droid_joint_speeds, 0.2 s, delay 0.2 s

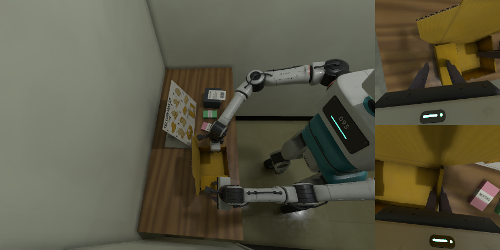R joints 77 20 -95 62 -102 72 -127, 597 -149 21, 13 -2 -99, -14 -99 0, 9. L joints 49 -10 -1 63 8 -98 -1, 632 92 90, 22 -27 -94, -20 -95 23, 56. Torso joints 391. Base. Camera 686 261 1061, 2 -51 -86, -98 15 -11

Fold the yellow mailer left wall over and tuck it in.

[0.00, 0.00, 0.00, 0.01, 0.00, 0.00, 0.01, 0.97, 0.22, -0.10, -0.21, -0.48, -0.27, 0.04, 0.22, 0.64, 0.000, 0.000, 0.000, 0.00]
